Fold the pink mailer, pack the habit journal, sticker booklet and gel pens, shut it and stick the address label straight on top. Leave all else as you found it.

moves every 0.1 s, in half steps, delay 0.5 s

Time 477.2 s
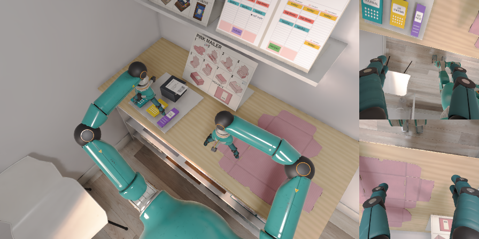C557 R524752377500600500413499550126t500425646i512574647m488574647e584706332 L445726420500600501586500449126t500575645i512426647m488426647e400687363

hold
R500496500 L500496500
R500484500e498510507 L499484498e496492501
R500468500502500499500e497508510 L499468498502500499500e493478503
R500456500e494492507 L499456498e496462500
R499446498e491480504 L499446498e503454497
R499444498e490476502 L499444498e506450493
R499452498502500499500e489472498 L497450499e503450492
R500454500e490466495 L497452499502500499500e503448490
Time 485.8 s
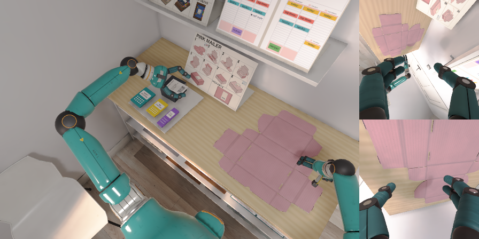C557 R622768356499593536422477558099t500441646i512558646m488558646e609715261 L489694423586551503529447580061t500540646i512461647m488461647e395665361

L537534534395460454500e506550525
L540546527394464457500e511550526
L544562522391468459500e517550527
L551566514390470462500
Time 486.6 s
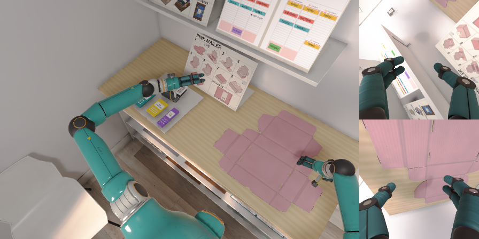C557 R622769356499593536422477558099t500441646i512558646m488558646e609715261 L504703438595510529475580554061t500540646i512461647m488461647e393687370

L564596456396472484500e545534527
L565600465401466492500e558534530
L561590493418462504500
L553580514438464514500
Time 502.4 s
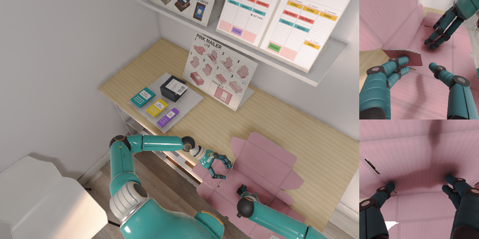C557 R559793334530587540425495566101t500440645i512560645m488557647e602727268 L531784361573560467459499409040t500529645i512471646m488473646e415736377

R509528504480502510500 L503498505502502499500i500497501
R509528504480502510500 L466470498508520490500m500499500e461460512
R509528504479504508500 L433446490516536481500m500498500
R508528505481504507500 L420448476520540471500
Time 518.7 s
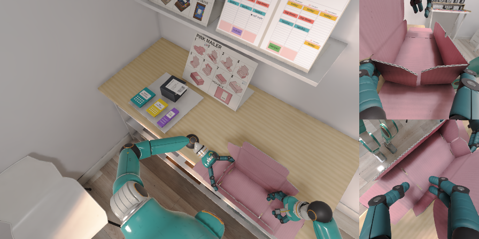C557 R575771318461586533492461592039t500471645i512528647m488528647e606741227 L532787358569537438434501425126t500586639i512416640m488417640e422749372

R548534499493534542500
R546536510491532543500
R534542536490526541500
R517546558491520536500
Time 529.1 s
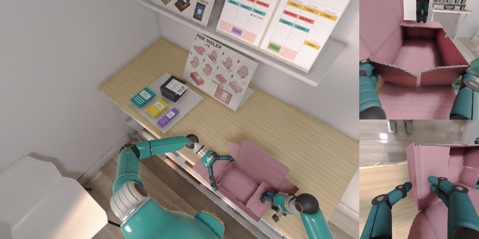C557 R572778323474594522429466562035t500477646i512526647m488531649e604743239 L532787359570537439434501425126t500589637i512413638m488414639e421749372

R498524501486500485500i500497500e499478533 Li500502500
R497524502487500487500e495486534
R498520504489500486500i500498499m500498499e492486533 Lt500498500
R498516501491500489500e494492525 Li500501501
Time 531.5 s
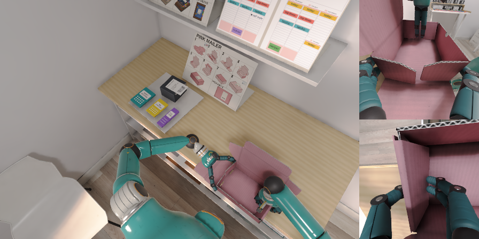C557 R572790323507599493425510566029t500476645i512522647m488523647e602735261 L532787358569537438434500425126t500589636i512412638m488414639e422749372

R502502499500500500500 Lm500501501
R503500498503500505500t500521489i500483493
R503498498508500509500m500483493
R503496498509500511500 Lt500499501
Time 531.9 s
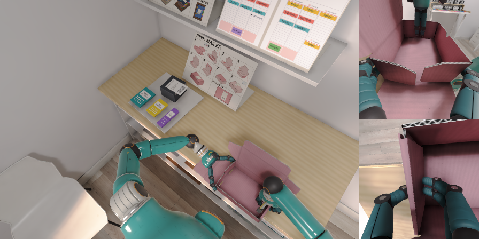C557 R573791322510599491426513566004t500489641i512511643m488511643e603733262 L532787358569537438433500425126t500590635i512412637m488413639e422749372

R502494496509500511500t500522489i500482492
R502494496510500513500m500481492
R503498498510500513500i500480491m500481491
R505500497510500513500i500479490m500479490
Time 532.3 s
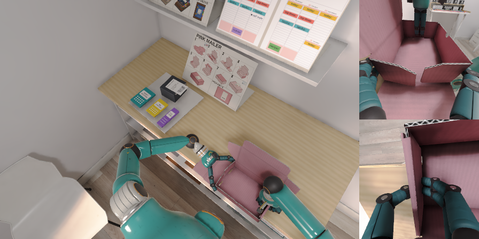C557 R573791322509599491426512566004t500490642i512510644m488511643e603732261 L532787358569537438433500425126t500590636i512412637m488413639e422749372

R505498497509500511500
R504498495509500511500
R502498496507500507500
hold
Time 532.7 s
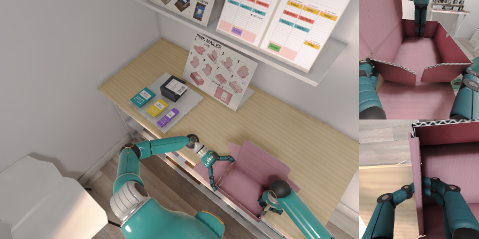C557 R573789322500600499425501566003t500491642i512511645m488511645e606732255 L532787358569537438433500425126t500591635i512412637m488413639e422749372

Ri500478488m500478489
hold
hold
R501504502495500491500t500518491i500480490m500481491
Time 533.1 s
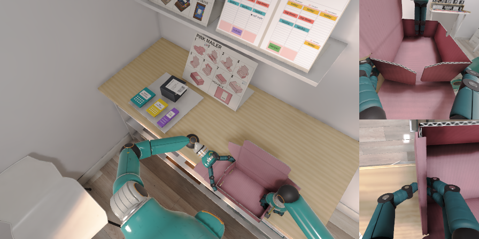C557 R574789321492599506425490566003t500491642i512511645m488512645e607733248 L532787358569537438433500425126t500590636i512412637m488413639e422749372

R499508503488500484500t500513494i500484492m500485493
R497510502484500482500t500509496i500487494m500487494
R498510501483500480500t500508497m500488495
R498514501484500482500t500507498i500489496m500490496
R500518500483500484500t500506498i500491497m500491497
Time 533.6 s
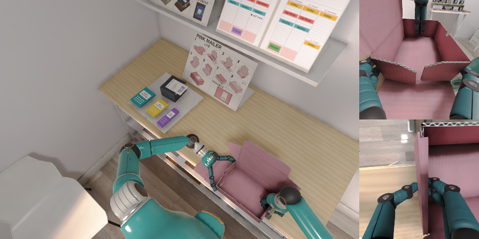C557 R574789321491599507426489566003t500491642i512511645m488512645e607733247 L532787358569537438433500425126t500590636i512412637m488413639e422749372

R500522500483502484500i500493498m500493498
R502524499486502485500t500507497i500495498m500495499e487494536 Lt500499501
R502518496491500489500m500496499
Ri500496499
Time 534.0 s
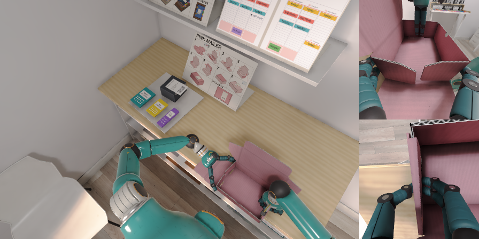C557 R574790322505600496425507566004t500489643i512511645m488511645e605733256 L532787358569537438433500425126t500590636i512412637m488413639e422749372

hold
hold
R500500500500500500500t500507497i500496499m500497499
hold
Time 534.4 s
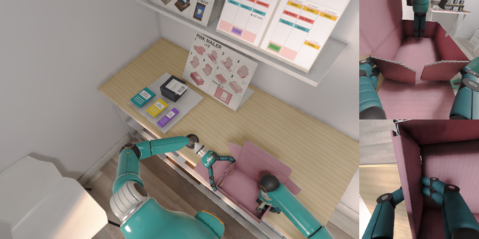C557 R573792322516598486427521565005t500487644i512509644m488510644e602732264 L532787358569537438433500425126t500590636i512412637m488413639e422749372

Rt500508497i500495499m500495499
R502502499
R500500500
hold
Rt500510496
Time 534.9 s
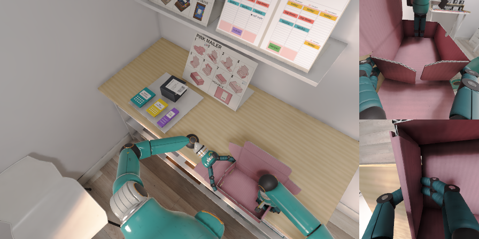C557 R573792322517597485427522565006t500487644i512510644m488510644e602731266 L532787358569537438433500425126t500590636i512412637m488413639e422749372

hold
Rt500507498i500496499m500496499
Rt500502500i500499500m500499500 Lt500499500
Rt500499500i500501500m500501500
Rt500498500i500502500m500502500
Rt500497499i500504500m500504500
Rt500496499i500506500m500505500
Rt500495500i500507501m500507501
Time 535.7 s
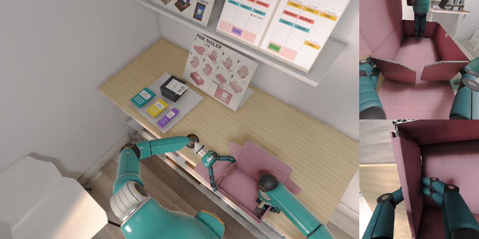C557 R573792322517598486427522565006t500486645i512510645m488510645e602731266 L532787358569537438433500425126t500590636i512412637m488413639e422749372

hold
R500502500i500504501m500504501
R501506497501500502500
R502510496
R501506497503500505500
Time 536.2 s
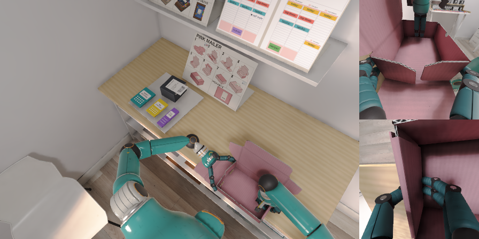C557 R573792322517597486427522565013t500483645i512513645m488514645e602731266 L532787358569537438433500425126t500590636i512412637m488413639e422749372

R500502500504500507500i500502501m500502501
R500498500504500507500
R498494501504500507500i500503501m500503501
R498490501507500507500
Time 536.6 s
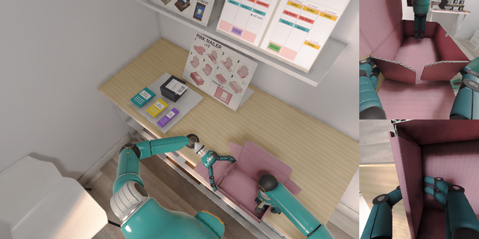C557 R573792322517598486427522565022t500480645i512519646m488519646e602731265 L532787358569537438433500425126t500590636i512412637m488413639e422749372

R500488500507500507500i500501500m500501500 Lt500499501
R501490497507500507500i500499500m500499500
R502490499507500507500i500499500m500499500
hold
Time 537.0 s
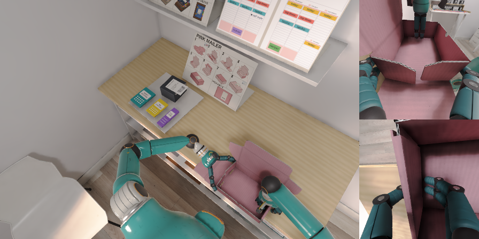C557 R573792322513599489426517565022t500480645i512519646m488519646e603731263 L532787358569537438433500425126t500590636i512412637m488413639e422749372

hold
R502496499501500502500t500498500i500501500m500501500
R507476493509500511500t500495500i500504500m500504500
R513452487517500520500
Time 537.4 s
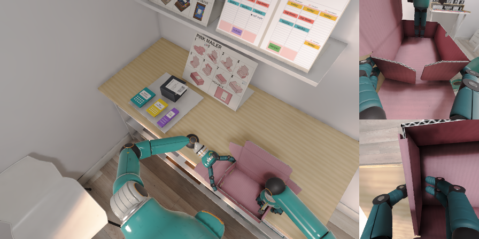C557 R573790322507600494425509566024t500479645i512521647m488521647e605731259 L532787358569537438433500425126t500590636i512412637m488413639e422749372

R513438487518500522500
R509438492514500519500
R513456490510500513500
R517476485507500507500
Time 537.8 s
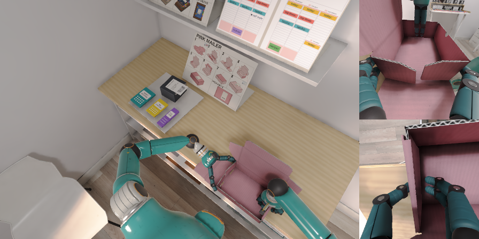C557 R573789322505600496425506566024t500479645i512520647m488520647e605730258 L532787358569537438433500425126t500590636i512412637m488413639e422749372

R515502486
R509520492
R505522497 L500500500
R502516499
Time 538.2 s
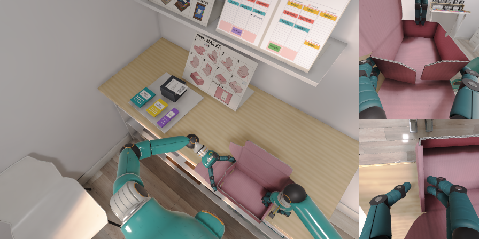C557 R575777320490599508426488566032t500475645i512524647m488524647e610726247 L532787358569537438433500425126t500590636i512412637m488413639e422749372

R502520499
R502524499498502501500
Ri500501501m500501501
R502522496
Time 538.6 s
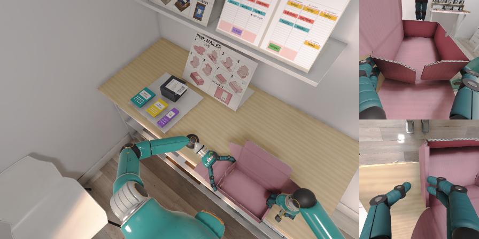C557 R578776317487599511426483565032t500475645i512524647m488524647e611725241 L532787358569537438433500425126t500590636i512412637m488413639e422749372

Ri500501502m500501502
R502518496 Lt500502498i500498499m500496497
R502510496i500502502 Li500497498
R502500496m500501502
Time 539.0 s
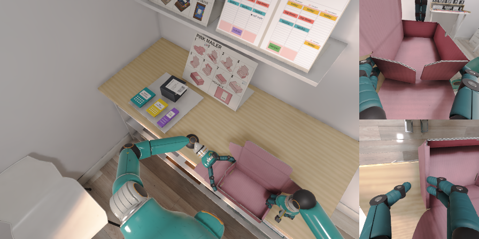C557 R578777318486598513426481565032t500475645i512523646m488523646e611726240 L532787358569537438433500425126t500589636i512412637m488413639e422749372

R502482499i500501502 Li500499499
R498466501
R498472501i500499500m500499500
R500490500i500499499m500499499
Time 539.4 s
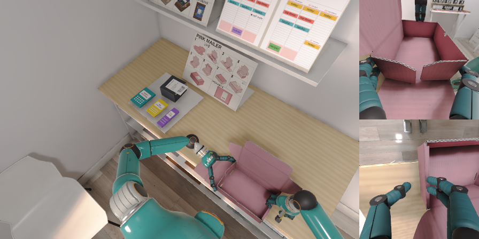C557 R578777318485598513427480565032t500475645i512523646m488524646e611726239 L532787358569537438433500425126t500589636i512412637m488413639e422749372

hold
hold
R485496514492498491500t500496501i500504500m500504500 Lt500505496i500495497m500495496
R470496528483496480500t500488501i500512500m500513500 Lt500506495i500494496m500494496
